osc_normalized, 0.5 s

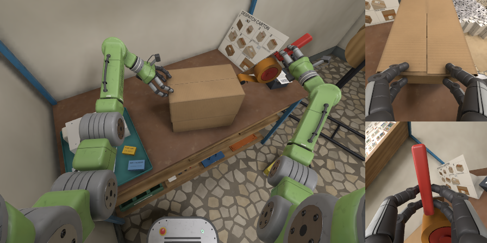R 747 -439 367, 99 15 0, 9 -62 -78, 15, tips 17 -16 147, 18 16 146, -18 20 146, -18 -12 145. L 681 68 249, 10 -67 -74, -99 -14 -1, 74, tips 19 47 147, 18 -43 146, -18 -48 147, -18 45 147. Base. Head 0 55. Camera 105 -2 784, 57 0 -82, 0 -100 0

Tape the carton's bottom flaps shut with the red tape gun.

[-0.051, 0.343, 0.270, -0.576, -0.084, -0.006, 0.99, 0.000, 0.000, 0.000, 0.000, 0.000, 0.000, 0.000, 0.000, 0.000, 0.000, 0.000, 0.000, -0.002, 0.001, 0.000, 0.000, 0.000, 0.000, -0.33, 0.000, 0.000, 0.000, 0.000, -0.007, 0.000, 0.000, 0.000, 0.000, 0.000, 0.000, 0.000, 0.000, 0.000, 0.000, 0.000, 0.000]
